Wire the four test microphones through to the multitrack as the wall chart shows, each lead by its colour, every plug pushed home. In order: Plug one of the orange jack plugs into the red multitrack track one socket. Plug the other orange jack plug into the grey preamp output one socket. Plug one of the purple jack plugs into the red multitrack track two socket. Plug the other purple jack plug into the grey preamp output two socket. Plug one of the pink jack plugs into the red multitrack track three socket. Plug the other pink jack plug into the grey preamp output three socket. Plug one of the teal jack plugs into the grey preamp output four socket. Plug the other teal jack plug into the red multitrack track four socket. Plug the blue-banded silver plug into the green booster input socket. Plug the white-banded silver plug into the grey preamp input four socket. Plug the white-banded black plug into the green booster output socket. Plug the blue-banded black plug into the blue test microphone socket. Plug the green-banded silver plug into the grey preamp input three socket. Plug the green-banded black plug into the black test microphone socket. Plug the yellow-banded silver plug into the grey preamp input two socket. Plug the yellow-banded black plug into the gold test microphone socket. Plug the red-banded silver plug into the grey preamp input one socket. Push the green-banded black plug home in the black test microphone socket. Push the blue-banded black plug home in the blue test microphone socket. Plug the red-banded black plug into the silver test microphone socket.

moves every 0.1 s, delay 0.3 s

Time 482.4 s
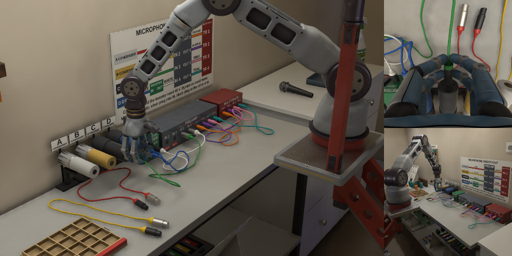C524 R458690611501600500441500419002t518493646i518510646m482515647r482486646e523559603

R499500501
hold
hold
R497500502
R495499504
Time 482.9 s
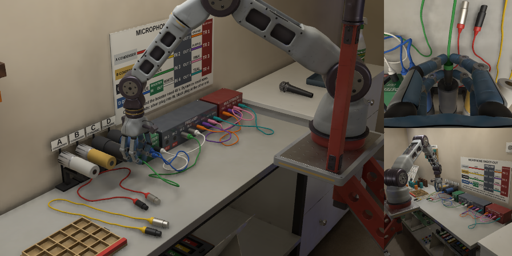C524 R457690611501600500441500419002t518493646i518510646m482514647r482486646e522560604

R493499506
R492500507
R490499507
R490499507500500501500
R492499505
